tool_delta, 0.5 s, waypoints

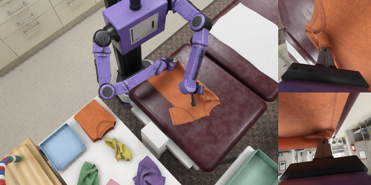R 197 1203 747, 60 57 56, -68 0 73, 4. L 339 1200 516, 55 82 19, -83 49 28, 4. Base. Camera 2024, -3 92 40, 100 4 0

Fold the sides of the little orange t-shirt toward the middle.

R511501485500500500531 L519510487500500500531 B500500500
